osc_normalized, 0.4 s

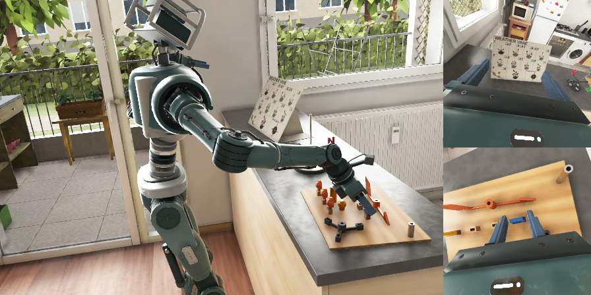R 519 -479 47, 56 -11 -82, -20 -98 0, 41. L 275 554 371, 95 -7 -29, -7 -100 -1, 110. Base. Camera -75 -1347 612, 19 92 -33, 97 -23 -9

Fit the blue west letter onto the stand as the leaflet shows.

[-0.001, 0.002, 0.000, 0.000, 0.000, 0.000, 0.98, 0.000, 0.000, 0.000, 0.000, 0.000, 0.000, -1.00, 0.000, 0.000, 0.000]
